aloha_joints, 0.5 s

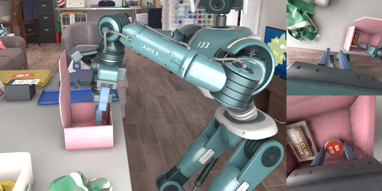R joints 104 14 -113 90 -81 70 -102, 484 -29 23, 10 -1 -100, -10 -99 0, 56. L joints 98 55 -74 91 101 -97 31, 500 267 202, 14 -23 -96, -16 -96 21, 28. Torso joints 282. Base. Camera 599 1063 485, -24 -92 -32, -97 25 0
[1.704, 0.959, -1.291, 1.596, 1.764, -1.698, 0.547, 0.26, 1.816, 0.249, -1.975, 1.563, -1.419, 1.221, -1.780, 0.51, 0.282, 0.000, 0.000, 0.000]

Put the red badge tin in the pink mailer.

[1.705, 0.959, -1.291, 1.595, 1.764, -1.699, 0.547, 0.26, 1.807, 0.247, -1.983, 1.559, -1.426, 1.209, -1.780, 0.65, 0.281, 0.000, 0.000, 0.000]
